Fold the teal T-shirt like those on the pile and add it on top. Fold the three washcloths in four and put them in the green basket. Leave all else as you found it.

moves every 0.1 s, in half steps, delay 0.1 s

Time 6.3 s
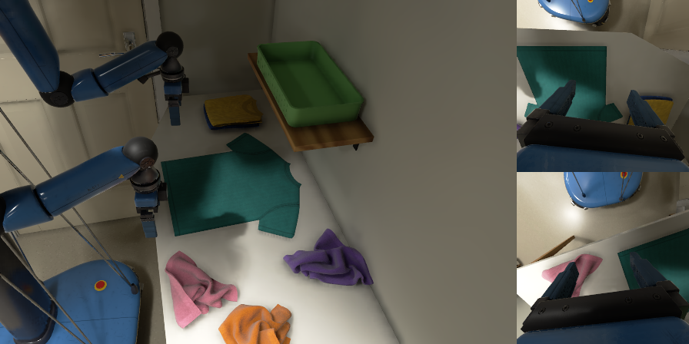C544 R445707409500600500488500599094e379655365 L447690503500600500488500599094e376654475

hold
R502494498500500498500 L500494500500500496500
R506484494502498492500 L502484502502498490500
R512474491503498486500 L504474504505496482500
R517464489503498482500 L504464506505496476500
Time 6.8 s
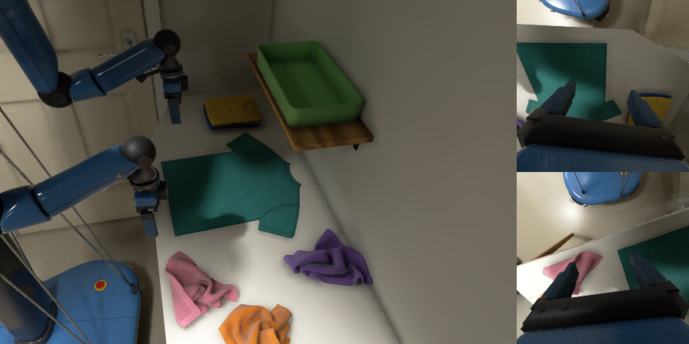C544 R447703408507600501487500599094e377655364 L448686503510599502486499599094e373654474

R519460485503496480500 L506458506505496472500
R521458485503496480500 L506458508505496472500
R521458487505496480500 L506458508505496472500
R521458487505496480500 L508456508507496470500
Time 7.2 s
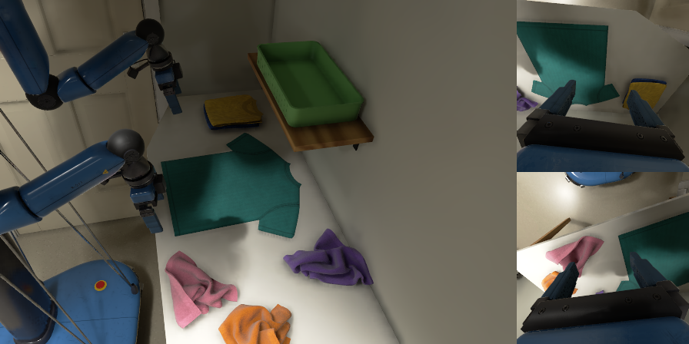C544 R451695405521598505484499599094e373655361 L449677505528596506483498599094e366655471

R523458485503496478500 L508456506507496470500
R521458485503496478500 L506456506505496472500
R521458487503496478500 L506456508505494472500
R521456487503496480500 L506456508505494472500
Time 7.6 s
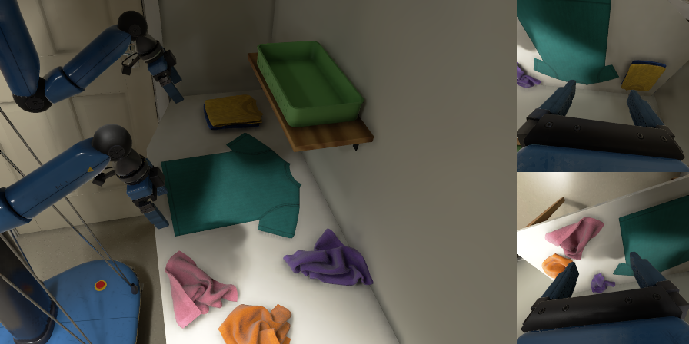C544 R456686402536593508481499598094e369655359 L450668506548587512479498598094e359655468

R521456487505496480500 L506456508505496470500
R521456485505496478500 L506454508507496470500
R519458485503498478500 L506454506507496472500
R519456487503498480500 L506454508507496472500
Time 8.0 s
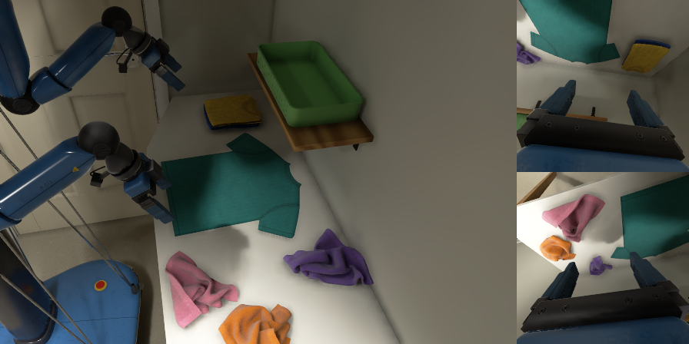C544 R460676399550586512478499597094e365655357 L452657508565573518475498597094e353655465

R521456487505496480500 L504454508505496470500
R521456487505496478500 L504454506505496470500
R517462489503496482500 L504460506505496476500
R512470491503498486500 L502468506505496482500
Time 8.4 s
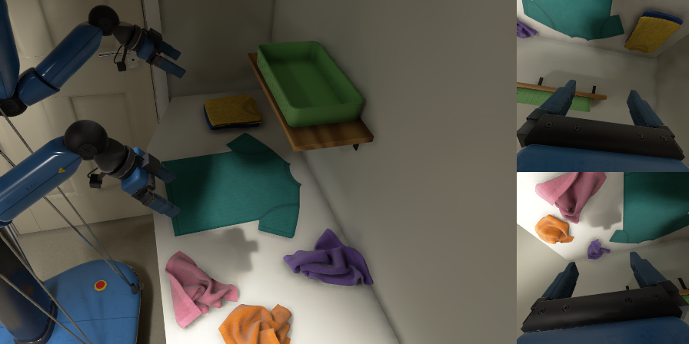C544 R465666396562577517475500597094e362654357 L453648510578558523472500596094e347654461

R508484494500500492500 L502480504503498488500
R504494498500500496500
hold
hold
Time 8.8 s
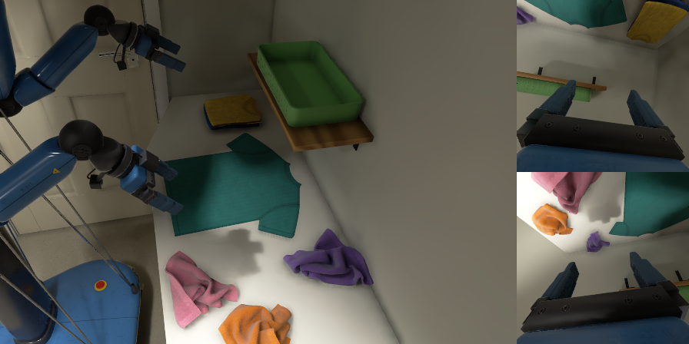C544 R466664396565574517474500597094e361654356 L453645510581553525471500596094e346653460

R498502500500500502496 L500502498500500500496
R488508505498498506500 L503512488498498504500
R477518513496496510489 L507524474496496510489
R465528520493494516500 L512538459493496516500
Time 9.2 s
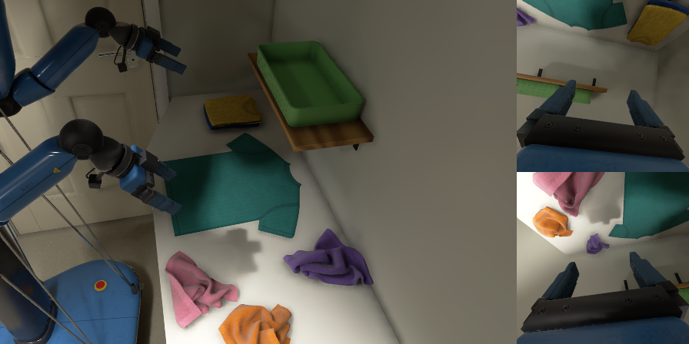C544 R463666397561577517473500596083e361654356 L454648507579556525470501595087e345653461

R455536526493494520493 L514550449491496520489
R451540528491494522500 L515554445491494522500
R449540528491492522493 L515552443491494522492
R449538528491492524500 L515554443491494522500
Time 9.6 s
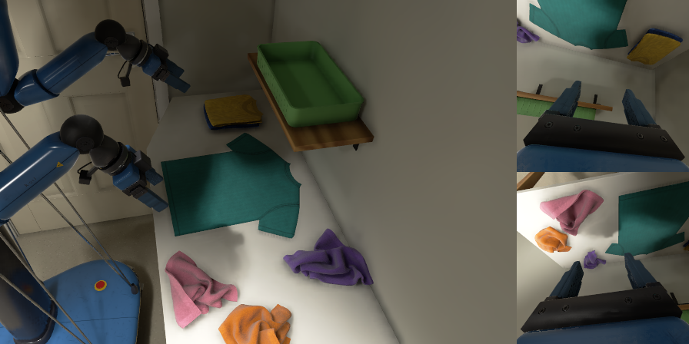C544 R451676404546588514467502594069e362654354 L457661494566571524465502594068e347654466

R449538528491492524492 L517554443491494524493
R449538528493492522500 L515552443489494524500
R451538526493492522493 L515552443489494522493
R451538526491492524500 L515552443489494522500
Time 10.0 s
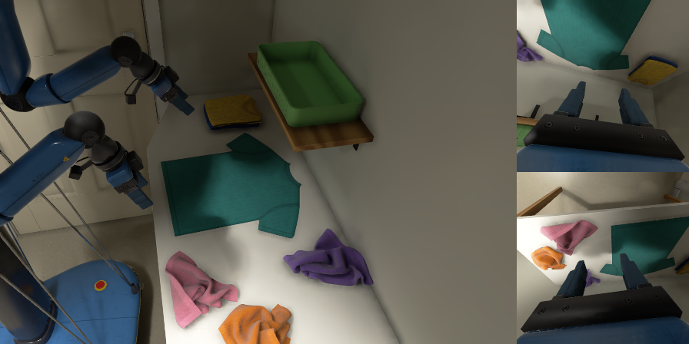C544 R441684409532594510462503592054e365654354 L460672483554582522460502592054e355655469

R449536528491492524493 L515552443489494522493
R449536528493492524500 L515552443491496522500
R449538528493492522493 L515550443491496522492
R449536528491492522500 L513550443489494522500
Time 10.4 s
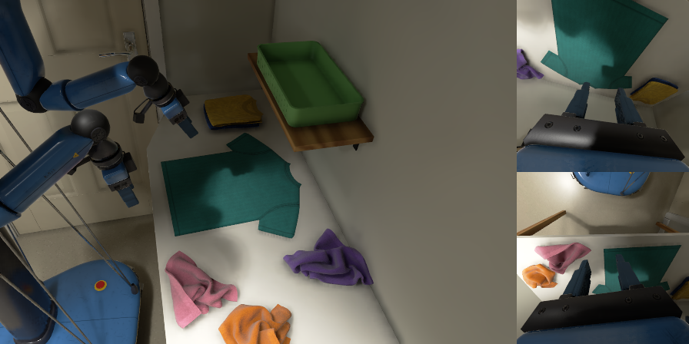C544 R430692415514599505456502590040e368655356 L464683470538591518456501590039e366655468

R451534526491494522496 L513548445489494522497
R459528520493494518500 L510538454491496518500
R471520515495496514500 L507526468493498512500
R486510507 L503514484
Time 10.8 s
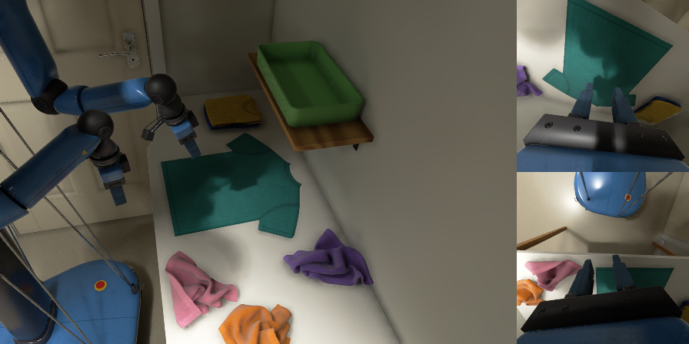C544 R421698420501600500452501588036e371655358 L466692460525596513452501588036e375654466

L500504496500500502500
R498498500
hold
R500500500
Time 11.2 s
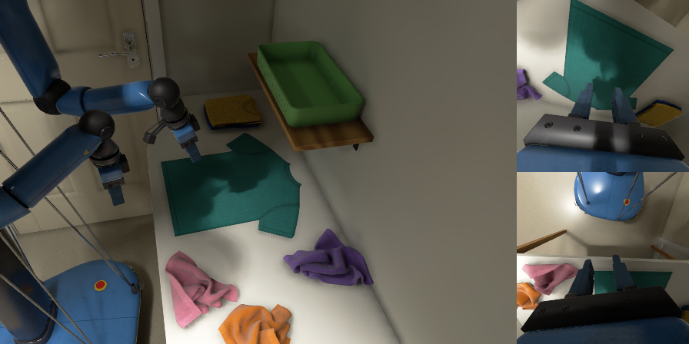C544 R420699420500600500452500588036e371655359 L466693459524596513452500588036e375654466

R500508500e500508500 L500508500e498508500
R500522500e500522500 L500522500e498522500
R500536500e500536500 L500536500e498536500
R500546500e500542500 L500546500e498542500
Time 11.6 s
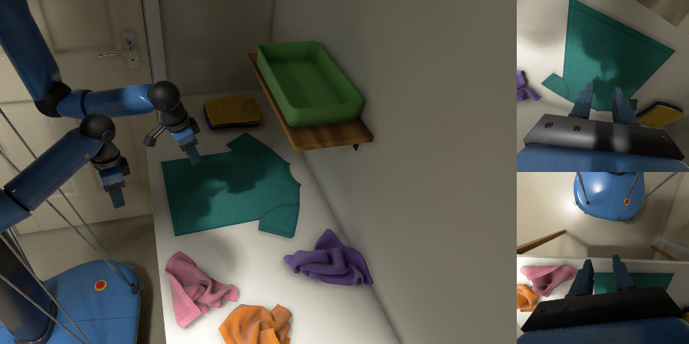C544 R420704420500600500452500588036e371660359 L466698459525596513452500588036e375658466

R500550500e498542498 L500550500e498542500
R500546500e500540500 L500544500e498542500
R500542500e500540500 L500540500e498540500
R500538500e500540500 L500538500e500540500
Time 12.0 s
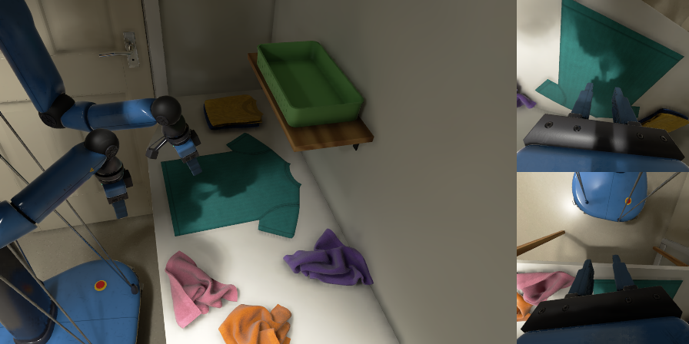C544 R420714420500600500452500588036e371669358 L466708459524596513452500588036e375668466

R500538500e500540500 L500540500e500540500
R500538500e500540500 L500538500e500540500
R500538500e500540500 L500536500e500540500
R500536500e500540500 L500536500e500540500
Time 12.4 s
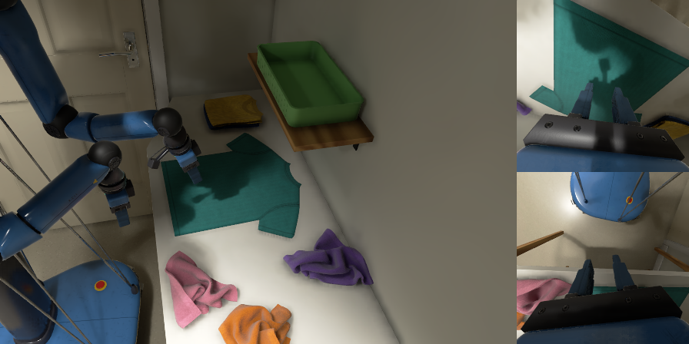C544 R420724420500600500452500588036e371678358 L466718459525596513452500588036e375677466

R500528500e502540502 L500530500e502540500
R500514500e502528502 L500516500e502528500
hold
hold
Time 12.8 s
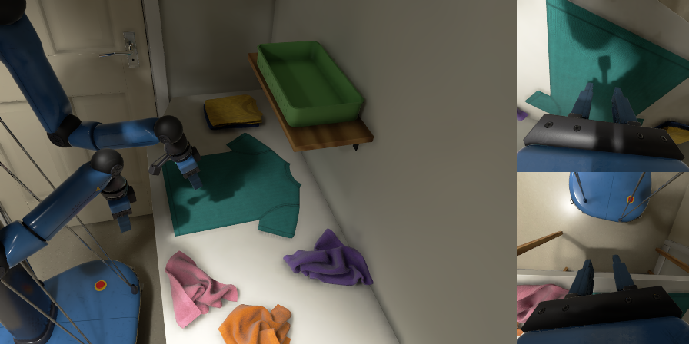C544 R420727420500600500452500588036e371684359 L466721459525596513452500588036e375683466

hold
hold
hold
B504502497
B512506491
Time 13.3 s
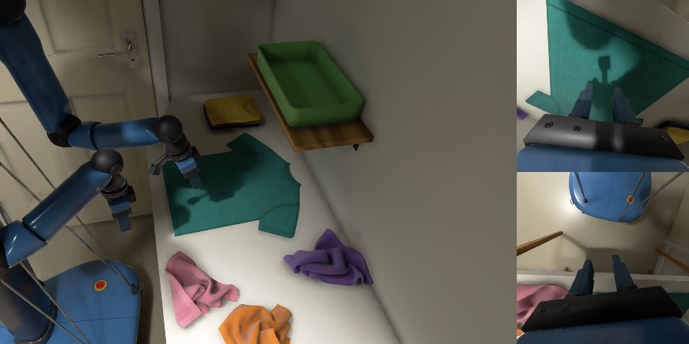C544 R420727420500600500452500588036e372683359 L466721459525596513452500588036e376682467

B520510485
B526513481
R506504504500500502500 L506504502 B530516478
B534518475
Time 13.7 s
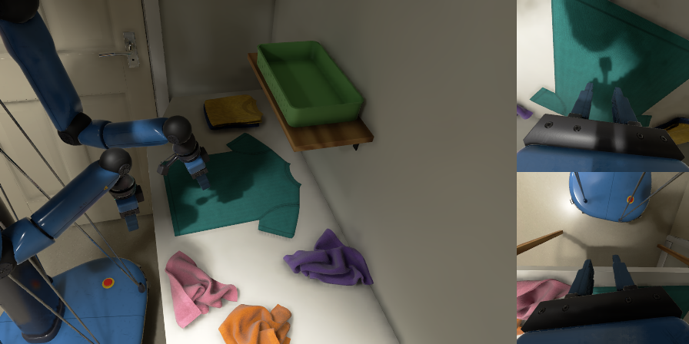C544 R429727422500600500456500590036e379683364 L477721459525596512457500590036e389682471

R500500500 B536518473
B536518473
B535517474
B532516476
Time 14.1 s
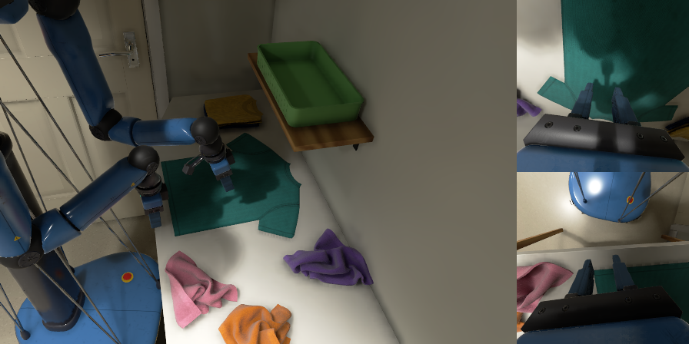C544 R445727425500600500464500593036e390683372 L496721458526596510464500593036e409682478

B527514480
B521511484
B515507489
B507504494
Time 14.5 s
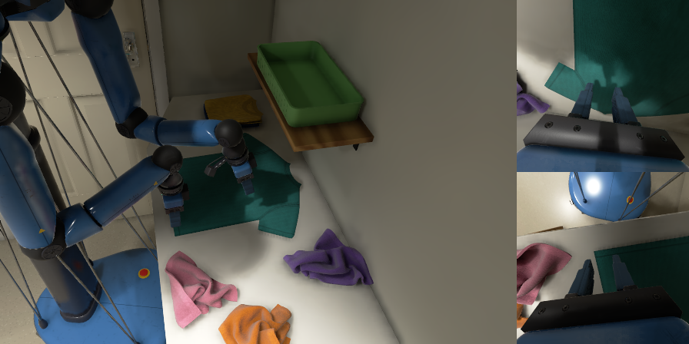C544 R457727427499600500470500595036e397683376 L509721456526596508470500595036e422682480

hold
hold
hold
hold
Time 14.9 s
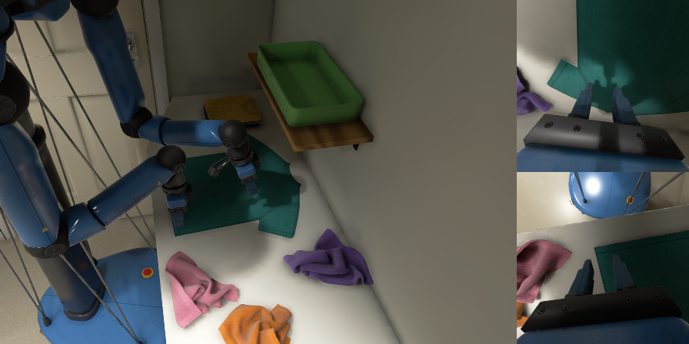C544 R457727426500600500470500595036e397683376 L509721456527596508470500595036e422682481

hold
hold
hold
hold
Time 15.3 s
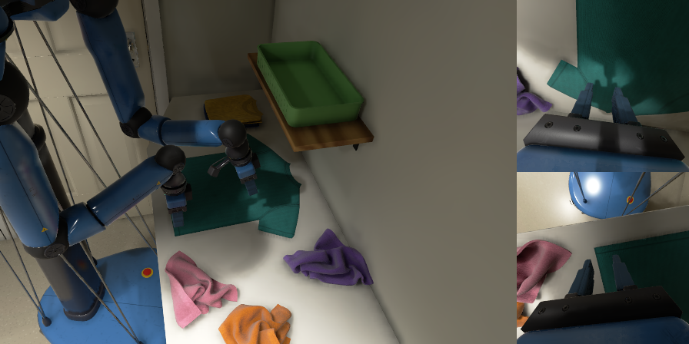C544 R457727426500600500470500595036e397683376 L510721456526596508470500595036e422682481

L500500498
R500502500 L508504490500500502500
R500506502 L521510483498500504500
R502510502 L533516472498500506500
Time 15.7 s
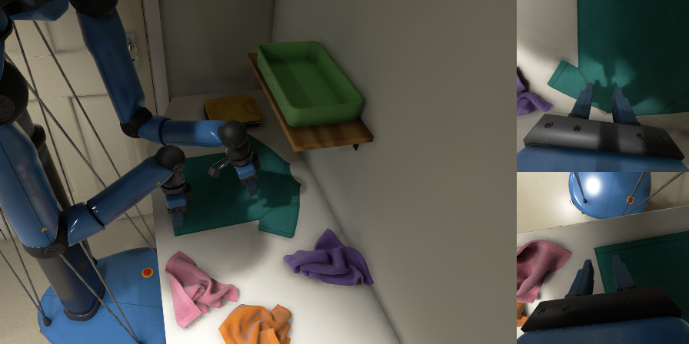C544 R457727426500600500470500595036e397683376 L511722454526596508470500595036e425682479

R502512502 L542520464498500508500
R500512502 L544522460498500510500
R500512502 L544522458498500508500
R500512502 L544522458498500508500
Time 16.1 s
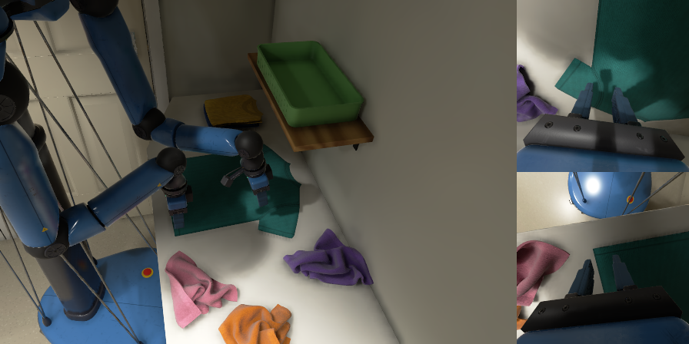C544 R457730427500600500470500595036e397683376 L520727447519598506470500595036e438678474

R500512504 L544522460496500508500
R500512504 L546520460496500508500
R500514502 L546522460496500510500
R500522502 L542530464495500512500
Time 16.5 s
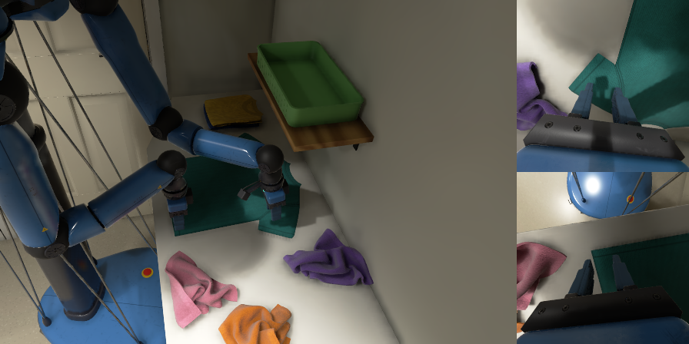C544 R457733428500600500470500595036e397683376 L531732437513599504470500595036e452670467

R500530502 L537534470495500516500
R500528502 L527530477495500514500
R500522500 L517524485496500510500
R498512500 L506514492498500506500
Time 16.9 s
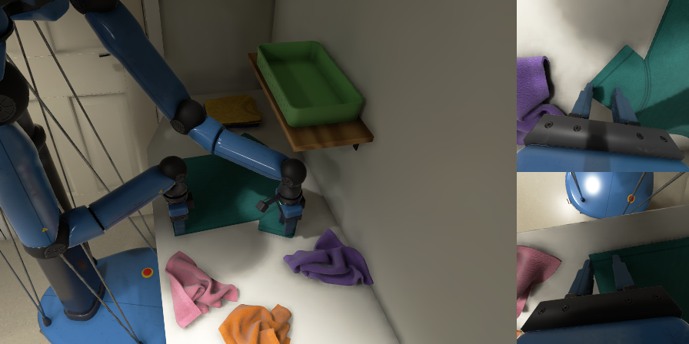C544 R457739428500600500470500595036e397683376 L538739431502600501470500595036e467657461

hold
hold
hold
hold
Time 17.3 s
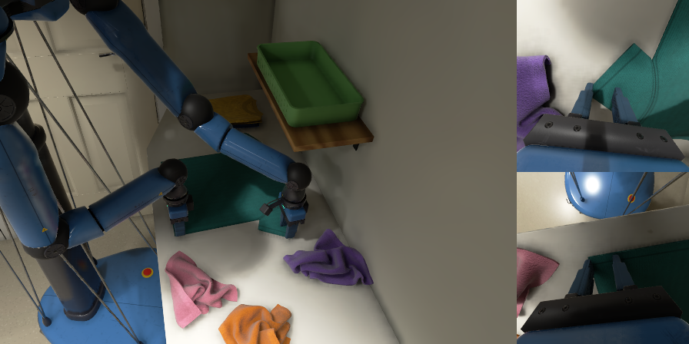C544 R457740428500600500470500595036e397683376 L539740431501600500470500595036e468656461

R500502500 L500504500
R500504500 L500506500
R500506500 L500506500
R500506500 L500506500
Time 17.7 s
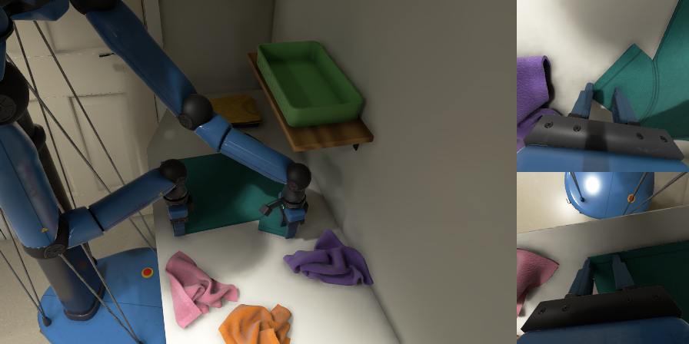C544 R457741428500600500470500595036e397683376 L539741431500600500470500595036e469655460

R500506500 L500506500
R500508500500500500493 L500506502500500502493
R500506500
hold
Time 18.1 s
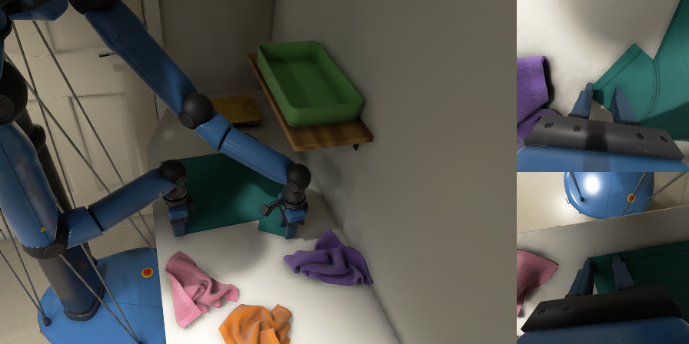C544 R457741428500600500470500595036e397683376 L539741431500600500470500595036e470654460

hold
R500506500498500500494 L498506502500500500494
L498506504
R500506502500500500494 L496506506500500500493
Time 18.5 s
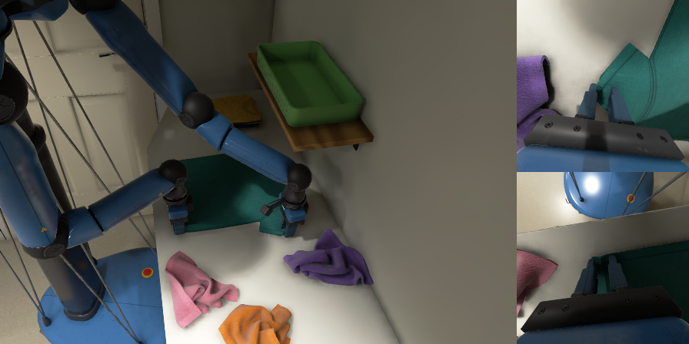C544 R457741428500600500470500595023e397683376 L539741431500600500470500595024e469655460

R500506504 L496508508
R498506506500500500494 L496508508500502500494
R498506506 L496506510
R500506506498500500496 L496506510502500502496
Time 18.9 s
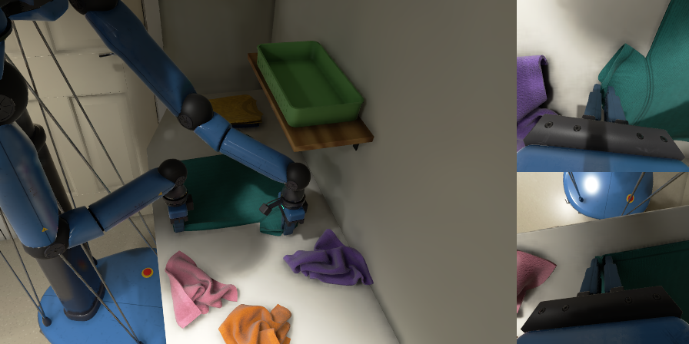C544 R456741429500600501470499595012e397683376 L538741432501600499471501596011e468657461

R500506508 L498506508
R498506506 L498508508500500500495
R498506506 L498508510
R498506506 L496508510
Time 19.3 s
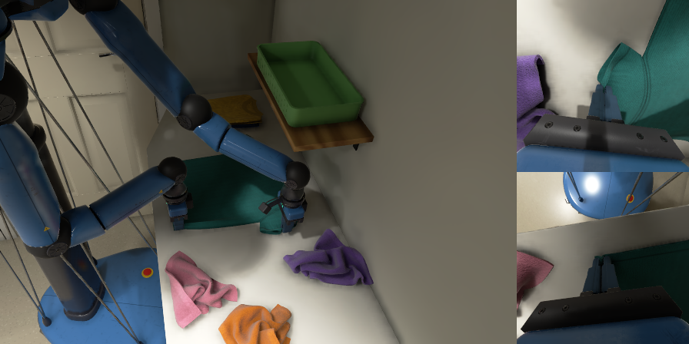C544 R456741430500600500470500595006e398683376 L538741433501600500471501596004e467658462

R498506508 L496506510
L496508510
R500506504500500500495
hold
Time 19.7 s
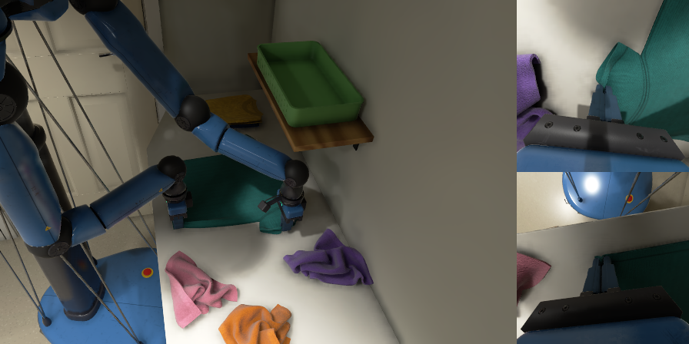C544 R456741432500600500470500595006e398683377 L538741434501600500471501596004e466659463

hold
hold
hold
hold
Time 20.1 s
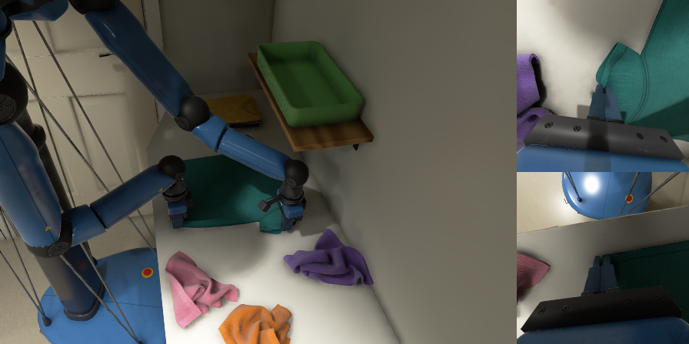C544 R456741432500600500470500595004e398683377 L538741434501600500471501596004e466659463

hold
R500504500 L496498506502500498500
R500500502 L496486510504498496500
R498496504 L497472512504498490500
R498492504 L497464516505500484500
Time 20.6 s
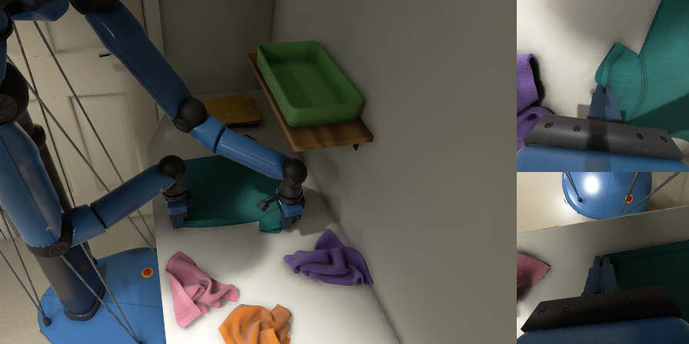C544 R456740432500600500470500595004e398684377 L537739436504600502470500595003e461663465

R498490504 L493466518505500482500
R498490504 L493468520507500480500
R498490506 L493470522507500478500
R498490506 L493472524505500478500
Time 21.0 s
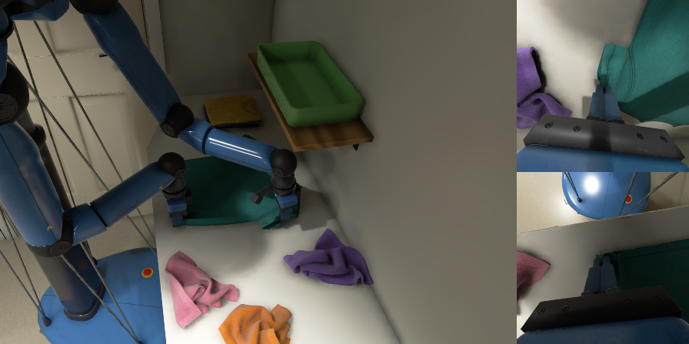C544 R455738433500600500470500595004e399684377 L536731440518598506470500595003e451671468

R498492508 L493474528505500480500
R498492508 L491474530507500480500
R498492508 L488476533507500482500
R498492510 L488478537505500484500
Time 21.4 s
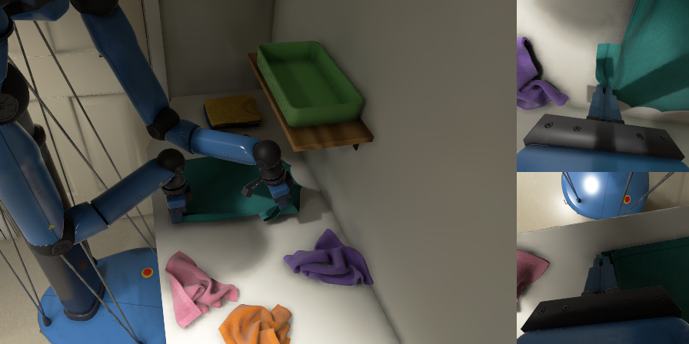C544 R455736435500600500470500595004e399684378 L534725446533594510470501595003e440677472

R495494512 L488480539505500488500
R495494512 L488482541502500490500
R498496510 L488486543502500492500
R498496510 L486490545
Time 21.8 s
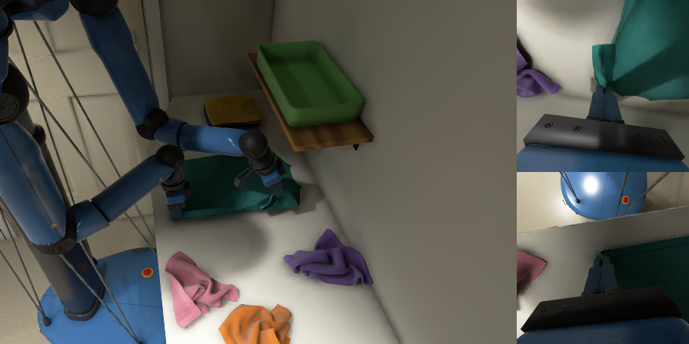C544 R454735437500600500470500595004e400684379 L531721455541590512470501596003e432680477

R495498512 L486494545
R495498512 L486496543
R495500512 L486500545
R495500512 L486504545
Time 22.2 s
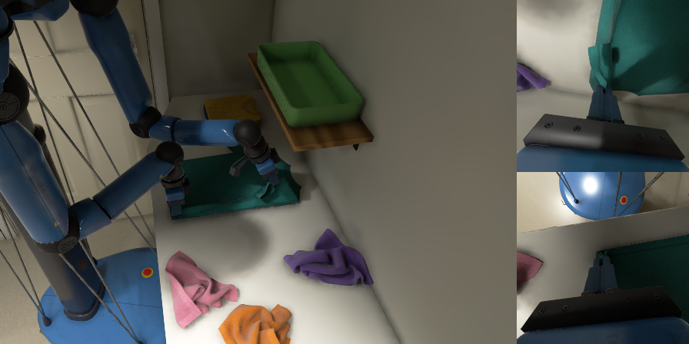C544 R453735440500600500470500595004e401684380 L528719465542590512471501596003e428681481

R495500512 L486510543498500504500
R497502512 L486512543498500506500
R497504512 L486516543500498508500
R498504510 L486520541498498510500
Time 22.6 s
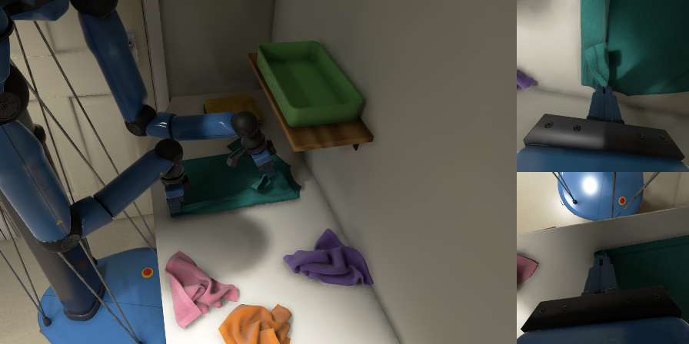C544 R453735442500600500470500595004e402683381 L525722475539591511470501596003e425682483

R496506508 L488524537497500512500
R496508510 L488528537497500514500
R498508510 L490532534495500516500
R498508508 L491536530495500518500
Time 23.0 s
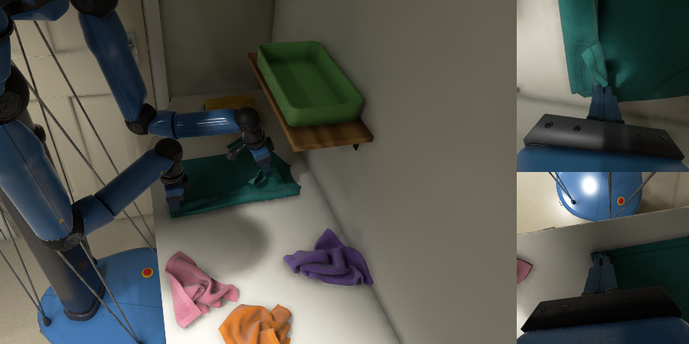C544 R452737444500600500470500595004e403683382 L522727483530595509470500595003e426682485

R498510506 L491540526495500516500
R498510504 L493540520495500514500
R500508504 L495532514497500512500
R500506502 L496524508498500508500
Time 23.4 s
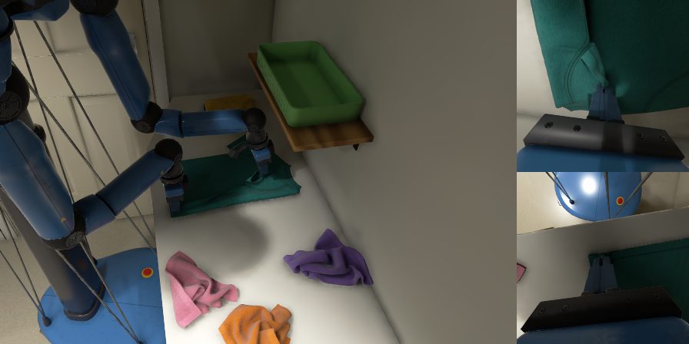C544 R451739446500600500470500595004e403683382 L521736489519598506470500595003e430681486

L498512502
R498504500
L500500500
hold
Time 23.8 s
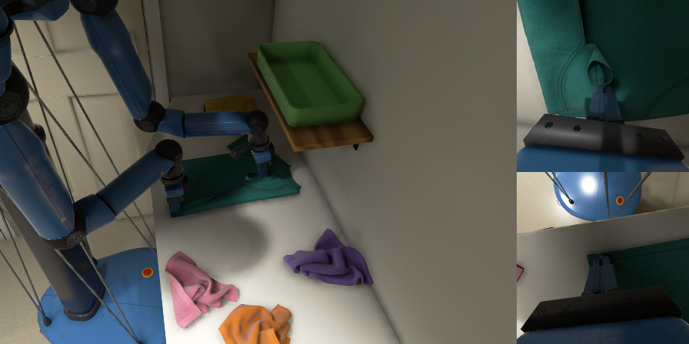C544 R451739446500600500470500595004e403683382 L520738489516599505470500595003e431681486

hold
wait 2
R498500504500500500510 L500500504500500500510
R496498510500500500526 L500498510500500498527
R493496516 L497496518
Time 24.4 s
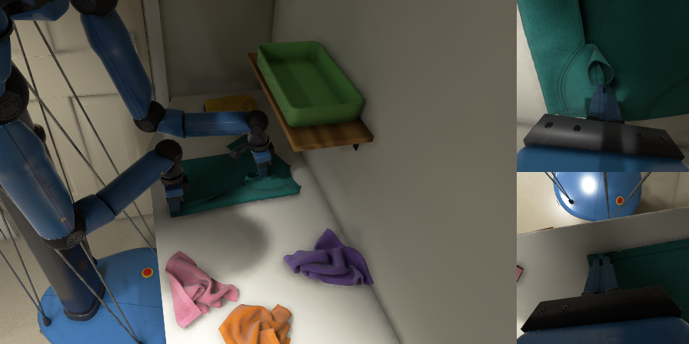C544 R451739447500600500470500595004e403683383 L520738490516599505470500595004e430681486

R493496522500502502525 L493494526502500496529
R493496524 L491494530502500494500
R495496516500500500500 L489496529502500494500
R498498506 L493498518
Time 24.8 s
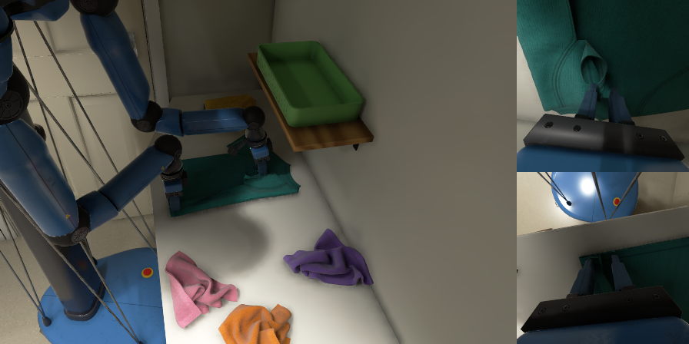C544 R450738451500600500471500596033e405683385 L518737495520598506470500596033e427682487

L498498506
hold
hold
hold
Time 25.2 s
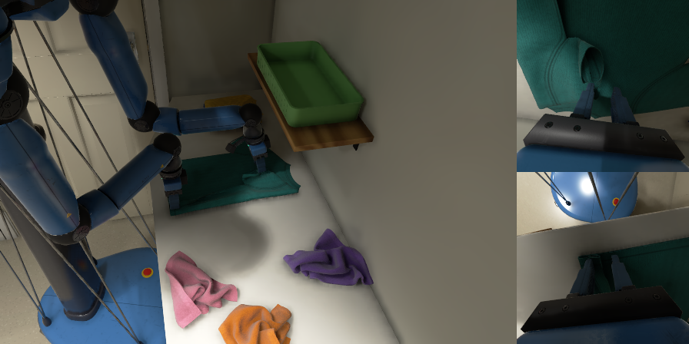C544 R450738451500600500471500596033e405683385 L518737497521598506470500595033e426682488

hold
hold
hold
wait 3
R500500502504500500500 L500502504
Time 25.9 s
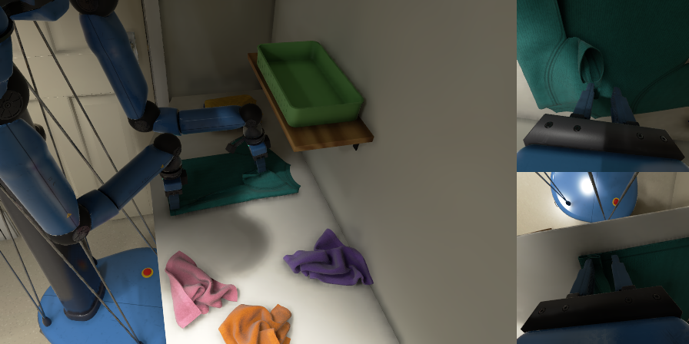C544 R450738451500600500471500596033e405683385 L518737497521598506470500595033e426682488

R498500506508500500500 L498506508
R495500512510500502500 L495506514
R495500518512500505500 L493506520
R495500522514500505500 L493504522
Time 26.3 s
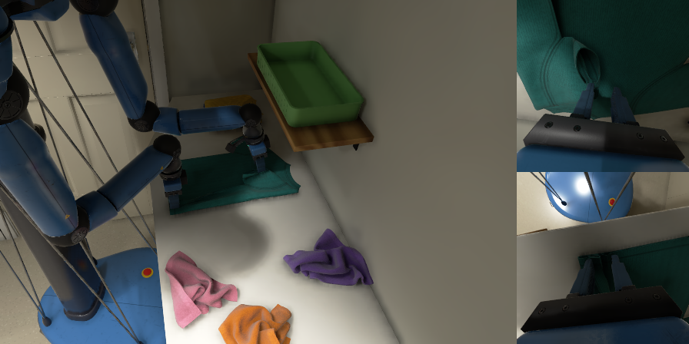C544 R449738453498600506471494595033e404683384 L517738499521598506470500595033e426682488

R493500524514498503500 L491500522
R491498524512498503500 L493498522500500498500
R491496524512500505500 L493500522
R493496524514500505500 L491500522500500498500
